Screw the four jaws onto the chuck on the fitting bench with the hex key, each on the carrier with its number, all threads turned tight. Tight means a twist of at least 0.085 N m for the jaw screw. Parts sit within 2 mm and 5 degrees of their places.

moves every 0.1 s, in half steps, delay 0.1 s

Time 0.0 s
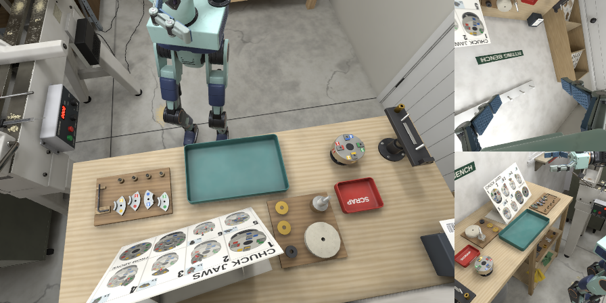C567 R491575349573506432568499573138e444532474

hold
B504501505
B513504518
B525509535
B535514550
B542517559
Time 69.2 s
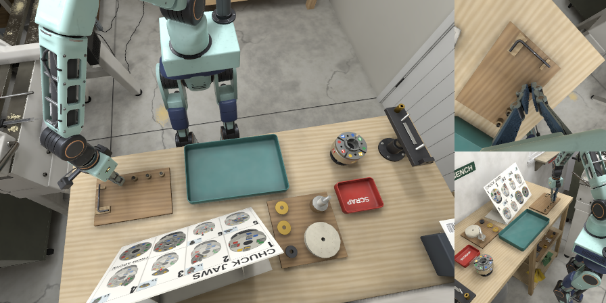C567 R403691309500600500410500543009e435559361

R506460501498498500500
R531442501492490501500
R559440502484482503500
R592446505478472504500
R613454507474466504500
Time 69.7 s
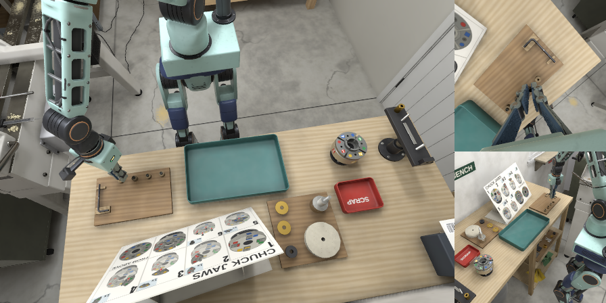C567 R415678310498599488405502530009e443546374

R623460507473464507500
R627464509473462507500
R628470511475460506500
R628472511477460506500
R628474511481462505500
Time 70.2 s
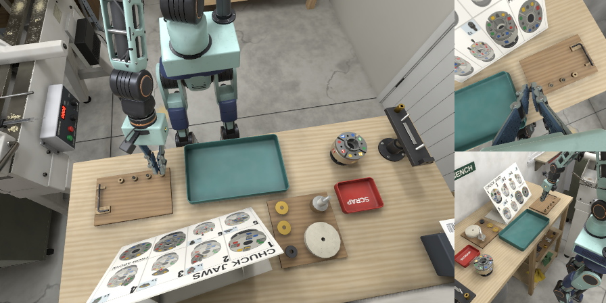C567 R446669312498594465400498498009e453536390

R630476512482462503500
R628478515484462503500
R631478516486460502500
R633480518488460500500
R633482518492462499500
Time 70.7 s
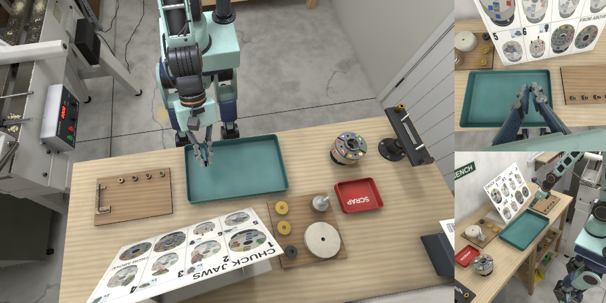C567 R484662317512587452409490460009e464532403

R633486518494462501500
R635488518496460501500
R633490520498462502500
R631492520501462504500
R631498520501462508500
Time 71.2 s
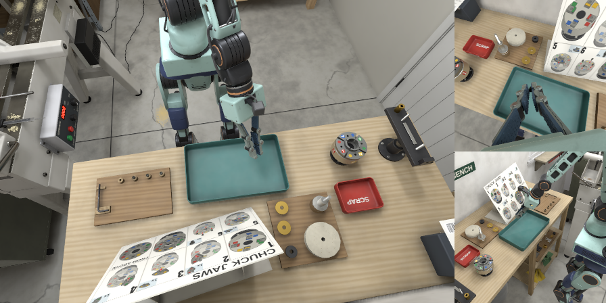C567 R516658321525586455427486433009e469533403

R631500518504462510500
R629500521504462513500
R627500521507462515500
R627504521507462519500
R627506521510462521500
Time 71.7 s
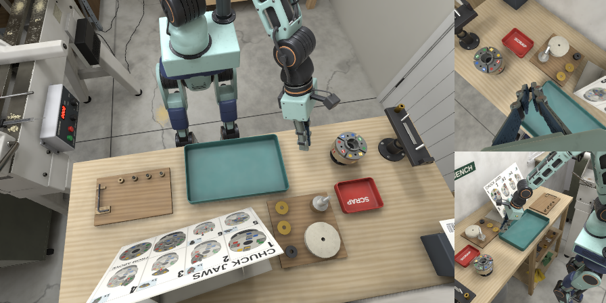C567 R555658327526592471461483409009e486539392

R628508523512462522500
R626510523512462524500
R619512522513464526500
R613514521514466524500
R596516518514470520500
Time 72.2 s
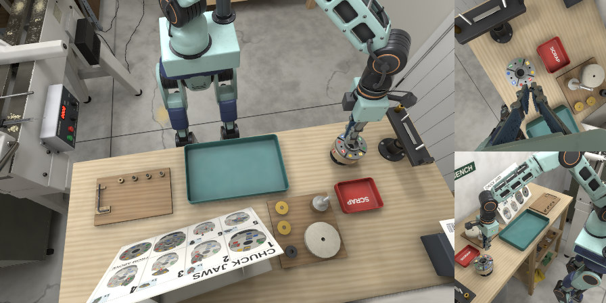C567 R588661334510599491499491400009e510559378

R577518513511474516500
R557522511508482511500
R540526507505488507500
R521528503
R508528501500498500500
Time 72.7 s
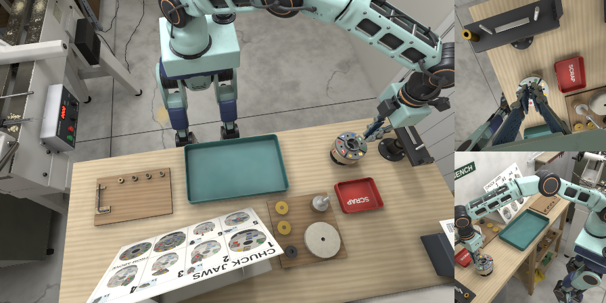C567 R603668337500600500516500401009e526581374

R500518498
hold
hold
hold
R500506502
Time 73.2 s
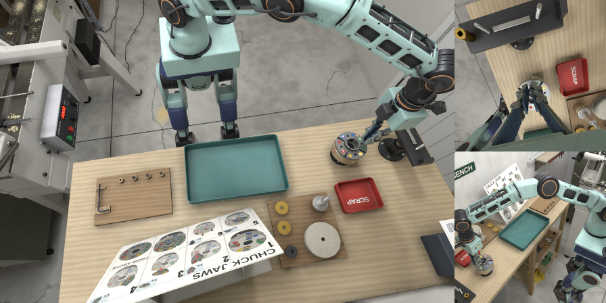C567 R603670337500600500516500401009e526581374

R500514502502500500500
R500514502
R502512500
R500510500
R500512500
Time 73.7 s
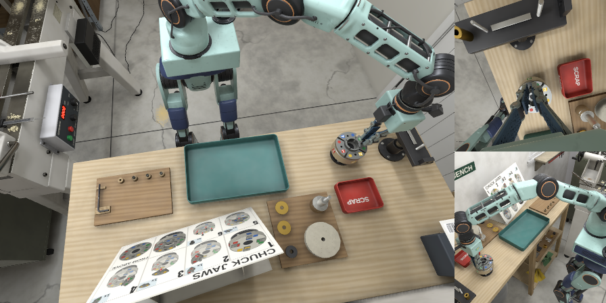C567 R603673337500600501516501401009e526583373

R500510500
R500510500
hold
hold
hold
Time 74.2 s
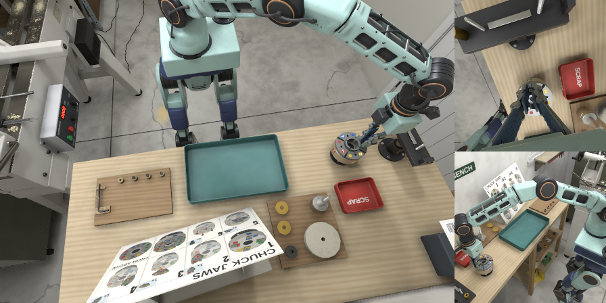C567 R603675337500600500516500401009e527583373

hold
R500500500500500500510
R500500500500500500508
hold
R500500500
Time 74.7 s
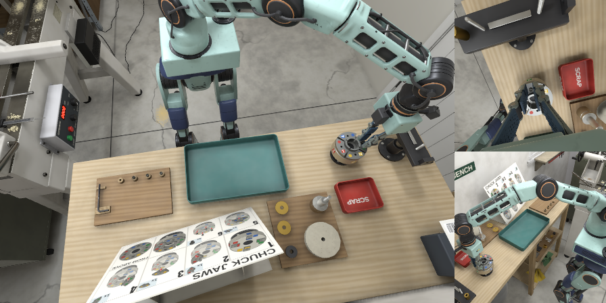C567 R603675337500600500516500401017e527583373

R500496500
R498478500
R495460497500502498500
R478458488495508493500
R456466479491516485500
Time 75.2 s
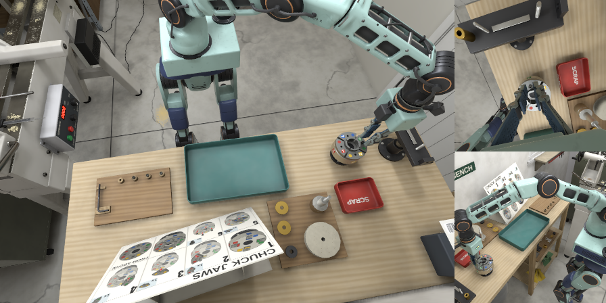C567 R601669336502600499513498401017e523577374

R432474469490524475500
R412480462487530472500
R395484457487536470500
R385488457486538468500
R375492458486540468500
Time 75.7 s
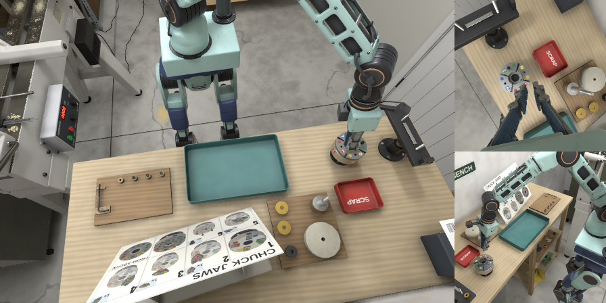C567 R580664326524596484485487402017e503555377

R374496461489540471500
R374498465492540477500
R373498467493540481500
R371498471493540485500
R370500475494540487500
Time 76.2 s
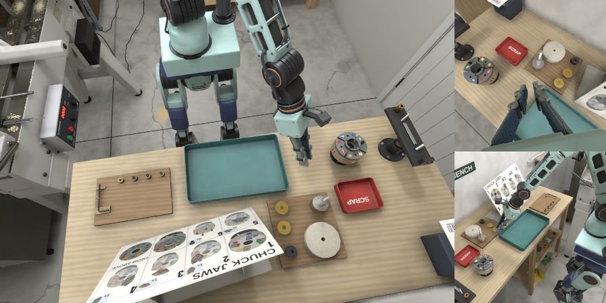C567 R545663316535585462446486417017e481540387

R368504476498542490500
R366504478501542492500
R367506480503542495500
R367508482506542497500
R367512482510544498500
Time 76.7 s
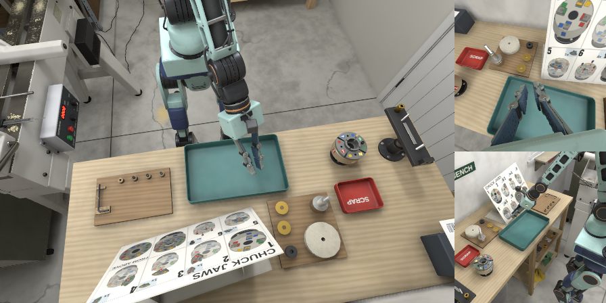C567 R509664311525583449417491445017e470536392

R365514484512544498500
R366514486514544500500
R362516489518544501500
R365518493520544499500
R366518497522542498500
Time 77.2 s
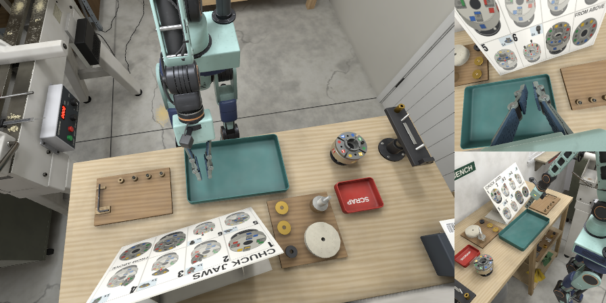C567 R472668307507589455402498482017e462535392

R364518501526542498500
R365518503528542495500
R369522506530540495500
R371524508532538495500
R380526508532534495500
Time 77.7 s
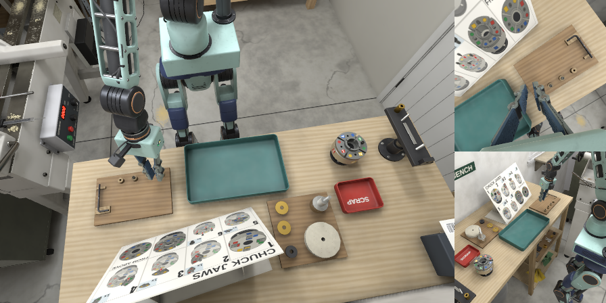C567 R436673308499598478402503521017e452540382

R390528509530530495500
R418532508522524498500
R446538505514516500500
R474538504
R492532501502502502500
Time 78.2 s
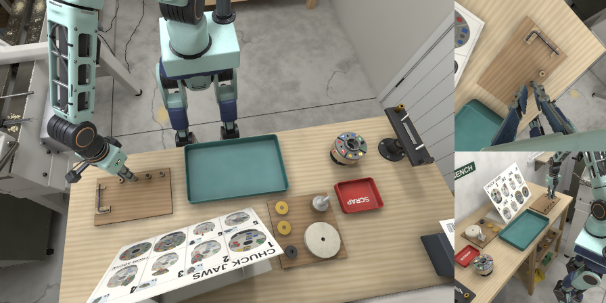C567 R413683310501600500410501543017e441552366

R502518500
hold
hold
hold
R503510504
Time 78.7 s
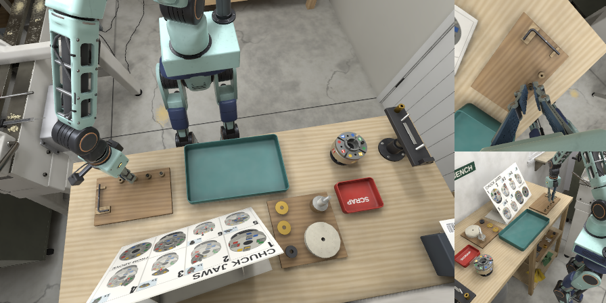C567 R413685310500600500410500543017e441553365

R505520507
R505522507
R505520503
R502516502
R500514500
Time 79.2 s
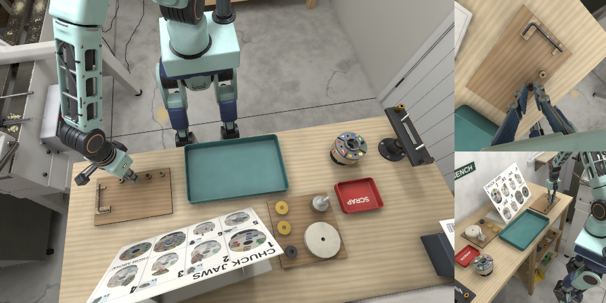C567 R414690311500600500410500543017e441555363

R500508500
hold
R500504500500500500483
hold
hold
hold
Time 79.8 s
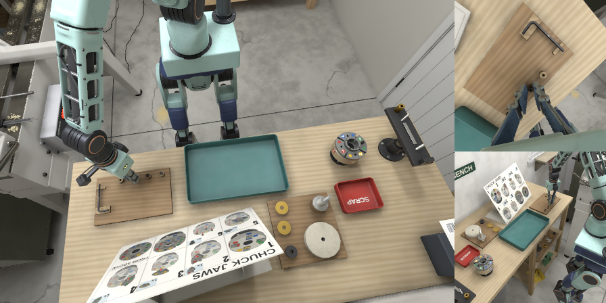C567 R414691311500600500410500543010e441556363

hold
hold
hold
hold
R500480500
R506458499498500500500
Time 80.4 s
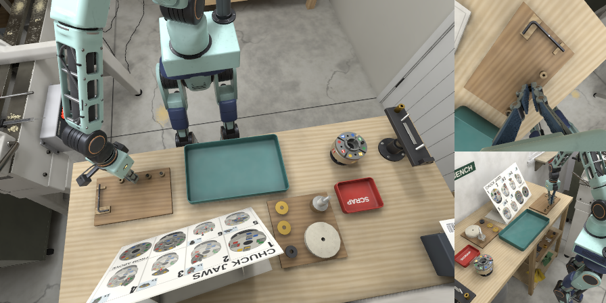C567 R414691311500600500410500543009e441556363

R537446494488498502500
R573448488480496503500
R603452483472494503500
R621456481468492501500
R629462484468490501500
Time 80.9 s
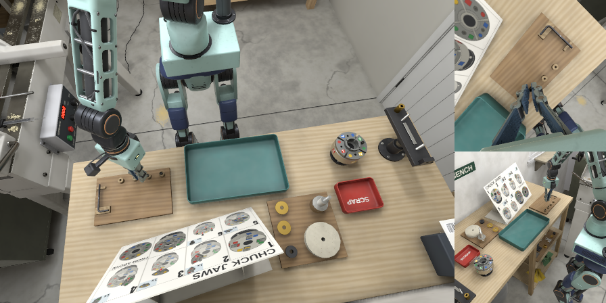C567 R432677308498598483408505539009e452542378

R631466486469488499500
R632468488471488497500
R632468492475486494500
R633468496478484492500
R633470498480484489500
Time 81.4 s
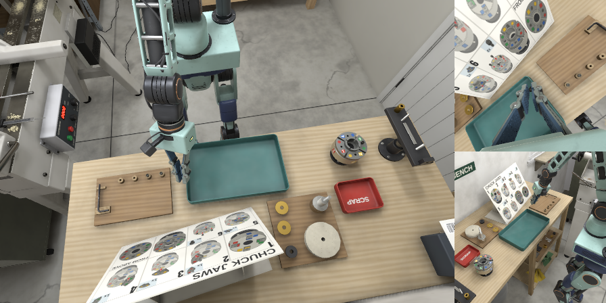C567 R464669305501591458405514528008e463537388

R634474500484482489500
R636476503488480490500
R637478505492480489500
R635480509496482490500
R638486511501480492500
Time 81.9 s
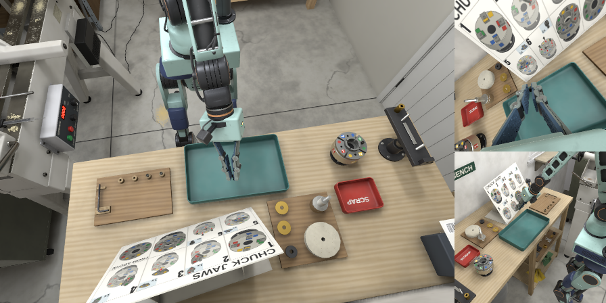C567 R500662305517584448404525509008e472535394

R638490513507480493500
R637494515511482496500
R635496518514482500500
R631502520517484503500
R630504525521484507500
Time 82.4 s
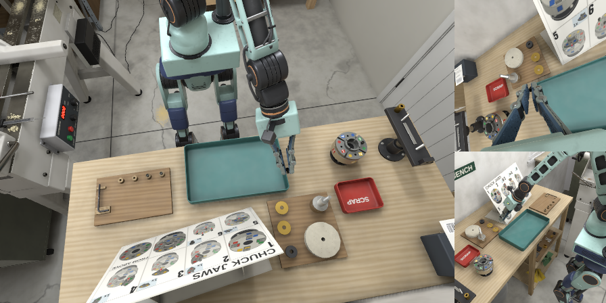C567 R541659310528587460404528494008e488540391

R631504528524486512500
R629506533523488516500
R624508538524490522500
R619510541524490524500
R604514539522492525500
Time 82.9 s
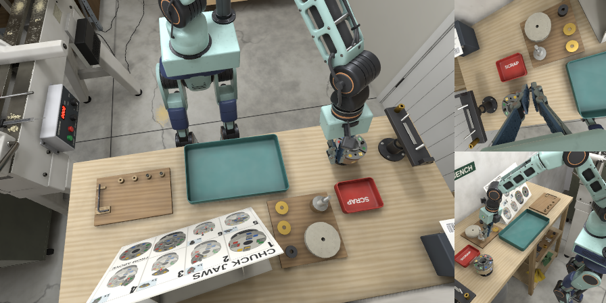C567 R576661319517598485402515488009e512557384

R585516532518494521500
R563522526513496516500
R541528517508498511500
R520530509505498505500
R507530503
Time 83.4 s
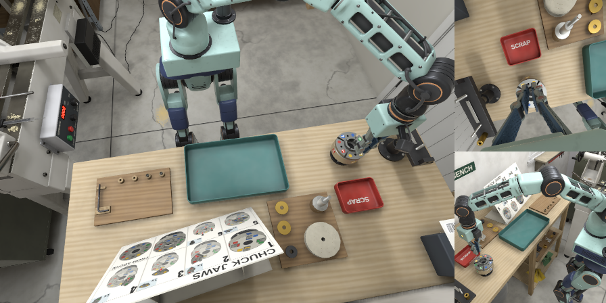C567 R594666326501600499401500484009e527576380

R500520500
hold
hold
hold
hold
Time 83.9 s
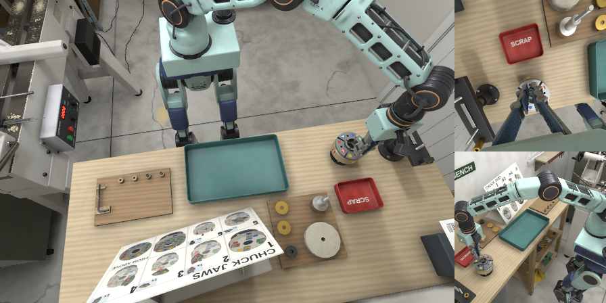C567 R595670326500600500401500484009e528579379

R502506498
R504514497500502500500
R502516500
R500512500
R500510500
R500512500
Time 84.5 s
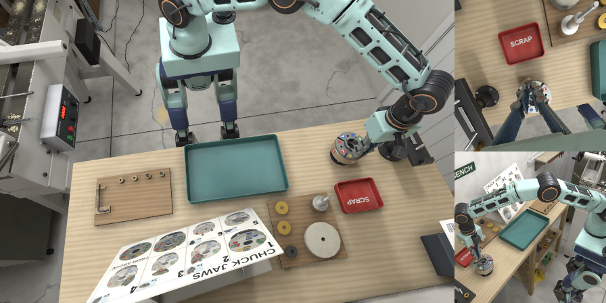C567 R595673326500600500401500485009e528581378

R500512500
R500508500
R500504500
hold
hold
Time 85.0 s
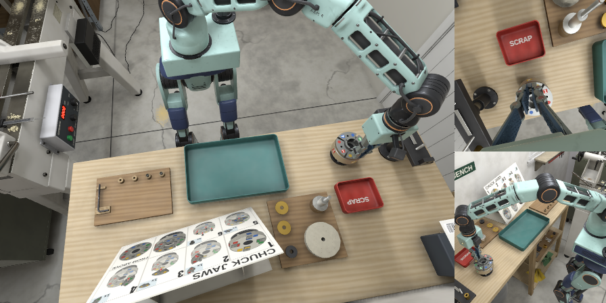C567 R595675326500600500401500485009e529581378

hold
hold
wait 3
R500498500500500502510
R500498500500500502508
R500498500500500500500
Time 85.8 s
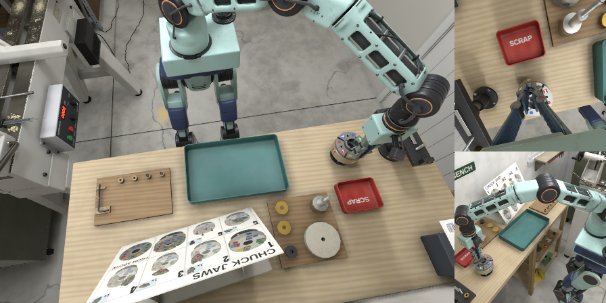C567 R595675326499600500401499485014e529582378

hold
R500490500
R498470500
R487456494497502494500
R467460485492504489500
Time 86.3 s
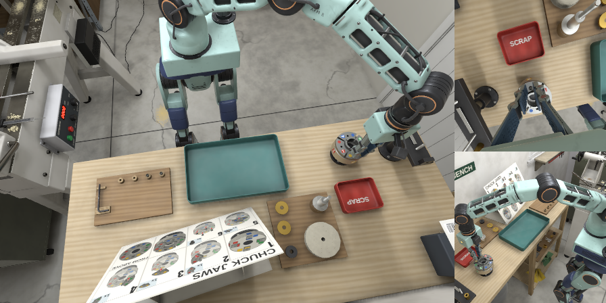C567 R595672326500600500401500485017e528580378

R445468477487506482500
R426474470482508477500
R406480463477512473500
R392484462477514471500
R380488464475516474500
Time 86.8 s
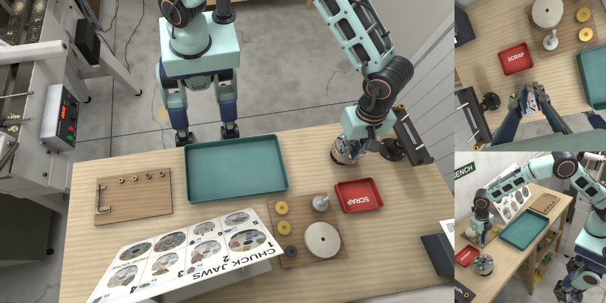C567 R576664318520596482402518492017e506552386

R375490467476516478500
R376492472479518483500
R372494475480520489500
R371496479483520495500
R373498483487522498500
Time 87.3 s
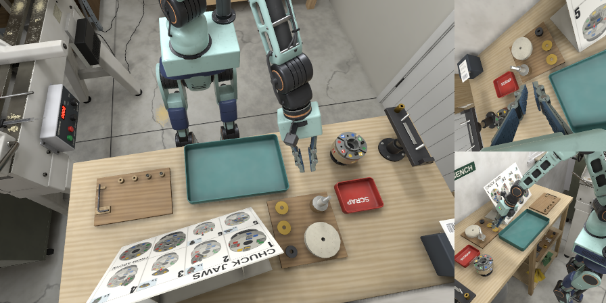C567 R544661310531586459406534501017e488540391

R370502486492524499500
R368506488494524503500
R368510490499524504500
R369512492505524505500
R367516492509524507500
